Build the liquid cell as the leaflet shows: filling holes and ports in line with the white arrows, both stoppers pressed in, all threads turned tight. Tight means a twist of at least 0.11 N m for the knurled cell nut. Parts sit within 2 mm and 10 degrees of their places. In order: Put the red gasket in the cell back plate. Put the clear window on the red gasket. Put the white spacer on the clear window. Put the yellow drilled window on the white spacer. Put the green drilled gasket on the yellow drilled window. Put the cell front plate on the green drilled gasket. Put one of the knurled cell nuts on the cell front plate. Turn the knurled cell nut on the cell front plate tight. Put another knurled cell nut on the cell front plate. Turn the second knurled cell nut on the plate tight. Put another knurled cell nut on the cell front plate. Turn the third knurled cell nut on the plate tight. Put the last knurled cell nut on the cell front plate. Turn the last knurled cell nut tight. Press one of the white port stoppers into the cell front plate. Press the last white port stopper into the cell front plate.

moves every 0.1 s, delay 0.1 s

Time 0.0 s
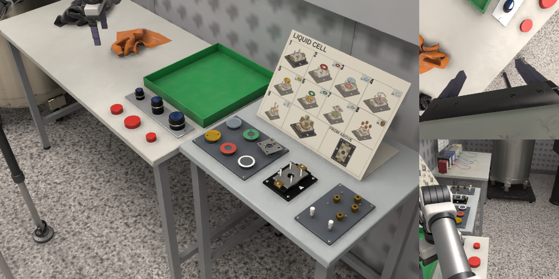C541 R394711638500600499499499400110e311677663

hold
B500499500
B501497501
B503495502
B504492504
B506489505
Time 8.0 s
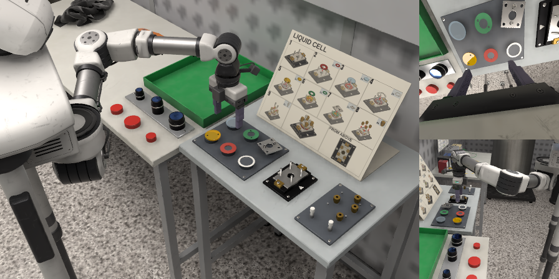C541 R504730533500600500566500425070e414674543

R499537497
R499529497
R499519498
R500512498
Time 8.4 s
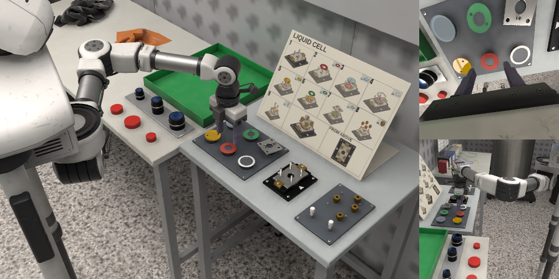C541 R503744532499600500567500425061e414680544

R500505499
hold
hold
hold
hold
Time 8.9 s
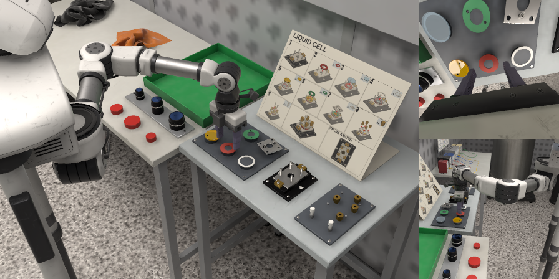C541 R503746532500600500567500425061e414680544

R500504501
R499509501
R499513501
R500514500
R500511500
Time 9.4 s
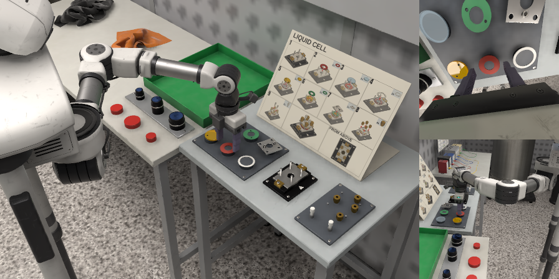C541 R503749532499600500567501425061e414682544

R500508500
hold
hold
hold
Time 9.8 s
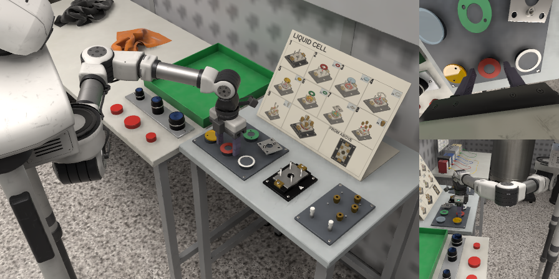C541 R503752532500600500567500425061e414683544

R500500500500500500485
hold
hold
hold
hold
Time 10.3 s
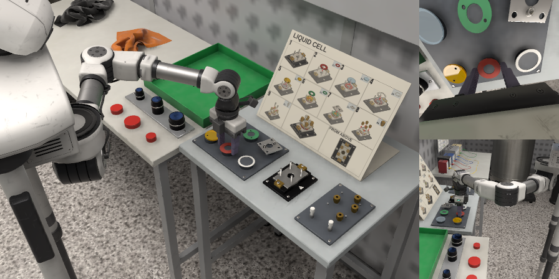C541 R503752532499600500567500425049e414683544

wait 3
R500494500
R500487500
R502477499
R504471496
R513473490
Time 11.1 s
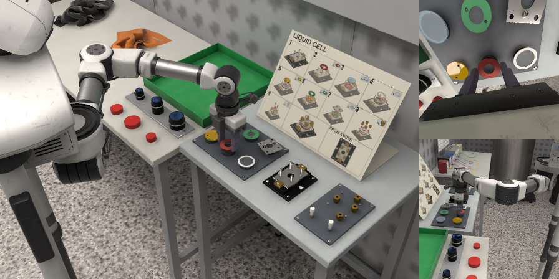C541 R504746532500600500567500425049e414679544

R522482483
R533492475
R539497470
R542500468
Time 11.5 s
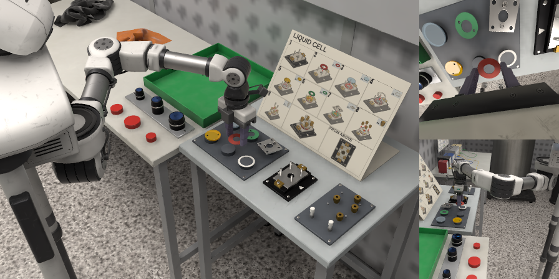C541 R514739524499600500567500425049e428677543

R542500468
R543500468
R542500468
R539500469
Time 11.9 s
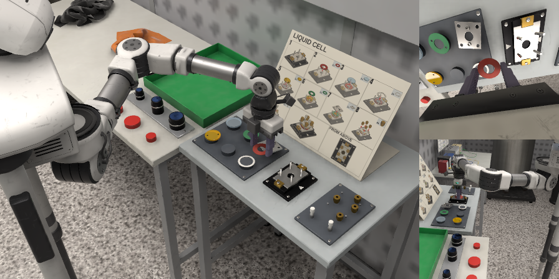C541 R531739512499600500567501425049e448677539

R535500472
R529502478
R522505484
R512508491500500499500
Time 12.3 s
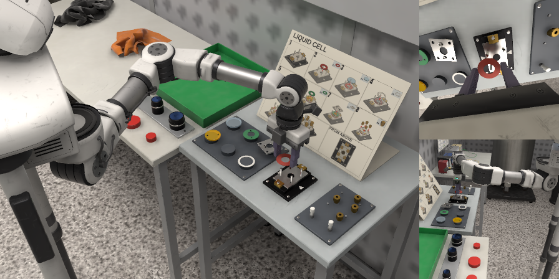C541 R545740502499600500567501425049e462678533

R505508496
R501506500
hold
R500500500
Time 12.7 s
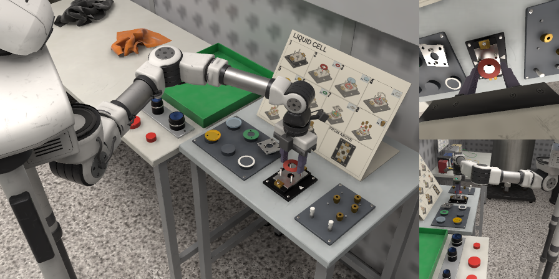C541 R547742500500600500567500425049e463679533

hold
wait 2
R499502499
R498505499
R498509499
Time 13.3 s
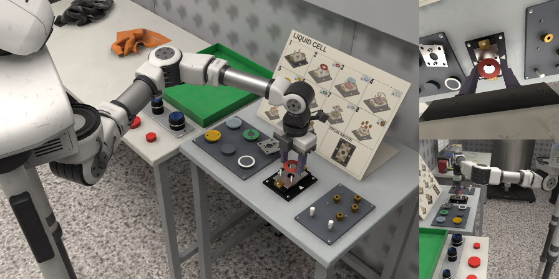C541 R547744500500600500567500425049e463679533

R499512500
R500515500
R500515500
R500512500
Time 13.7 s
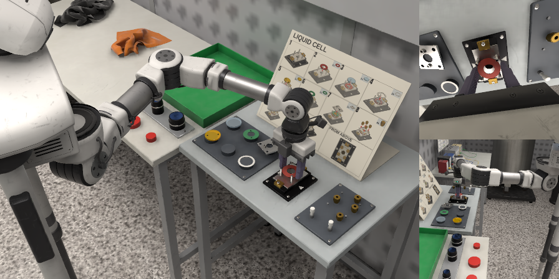C541 R547749500500600500567500425049e463682533

R500508500
hold
hold
hold
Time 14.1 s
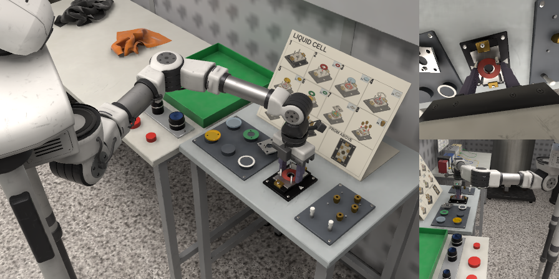C541 R547751500500600500567500425049e463683533

R500500500500500500513
hold
hold
hold
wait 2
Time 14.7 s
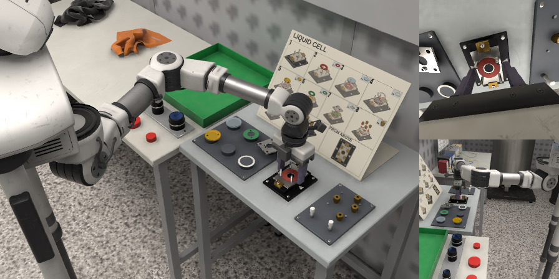C541 R547751500500600500567500425062e463683533

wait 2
R500494500
R500486501
R499477502
R497474506
R491481517
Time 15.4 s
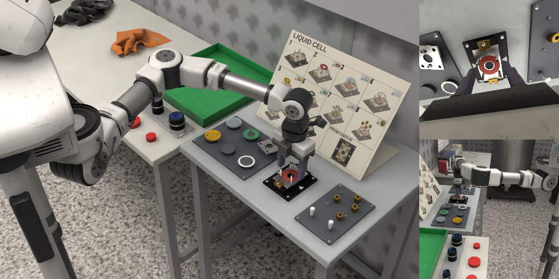C541 R547744500500600500566500425062e462679534

R484490529
R477498540
R473500546
R471501549
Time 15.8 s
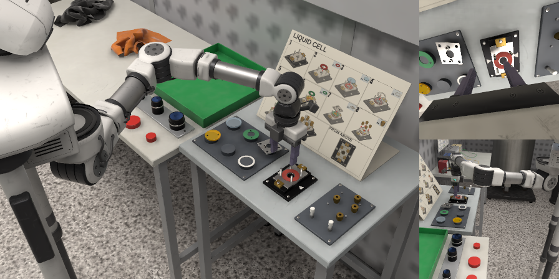C541 R539741513500600500567500425062e450678539

R472501550
R472501550
R472501550
R471500550500501500500
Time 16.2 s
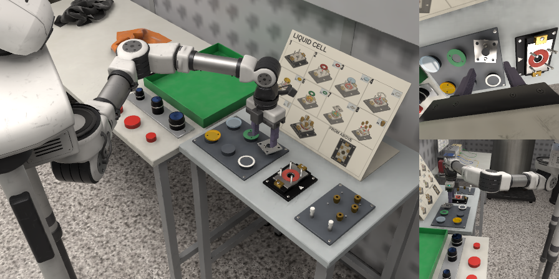C541 R527741533500600500566500425062e435678543

R471500549
R473501548
R475502544
R479505537
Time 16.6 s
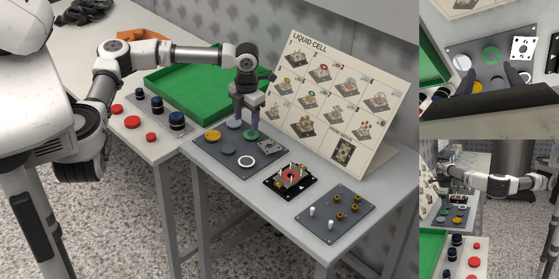C541 R515741552500600500566500425062e423679544

R484508528
R490510518
R495508510
R498504504
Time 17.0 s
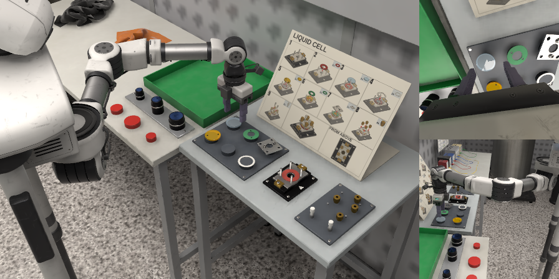C541 R508744562500600500566500425062e419681544

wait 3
R500500500
hold
hold
R500505500
R500510500
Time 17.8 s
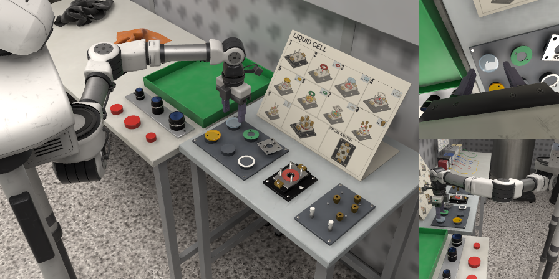C541 R508745563500600500566500425062e419681544

R500514500
R500514500
R500512500
R500508501
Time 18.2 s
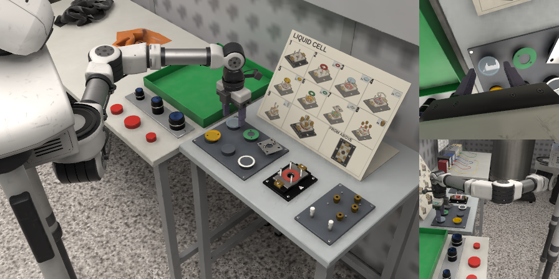C541 R508750563500600500566500425062e419684545

hold
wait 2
R500500500500500500485
hold
hold
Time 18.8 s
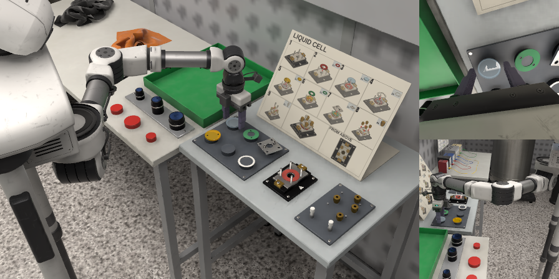C541 R508752563500600500566500425062e419684545

hold
hold
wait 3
R500494500
R500486499
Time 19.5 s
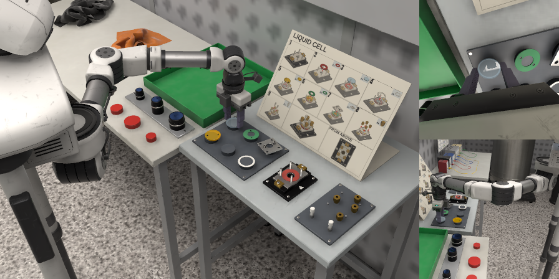C541 R508752563500600500566500425049e419684545

R501474497
R504468493
R510473482
R518484469
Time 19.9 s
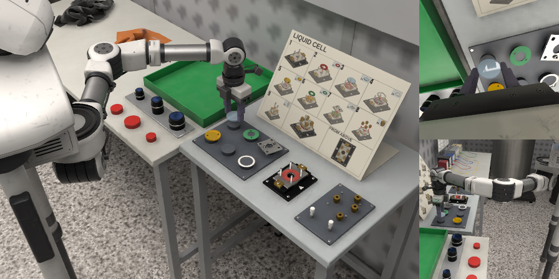C541 R509741561500600500566500425049e420678544

R524494458
R527498453
R529500450e531501496
R529500449e532502495
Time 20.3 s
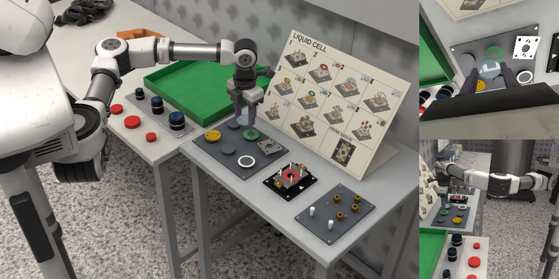C541 R519739544500600500566500425049e430677543

R529500449
R529500450
R529500450
R528500451
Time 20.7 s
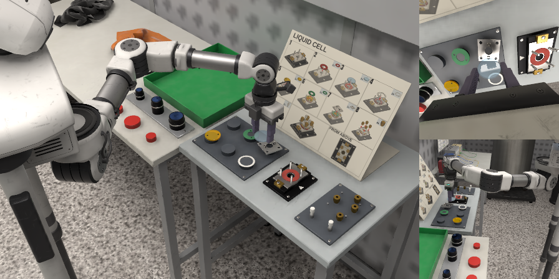C541 R532739524500600500566500425049e445677540

R527500453
R526500456
R521502463
R516504472
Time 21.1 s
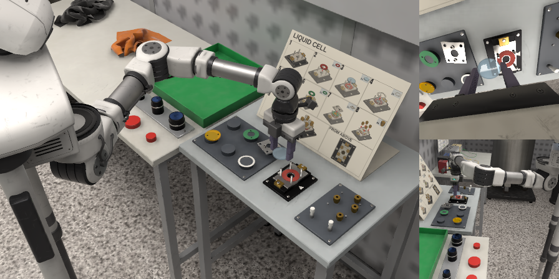C541 R543739506500600500566500425049e459677535

R509507484
R504508494
R501506499
hold
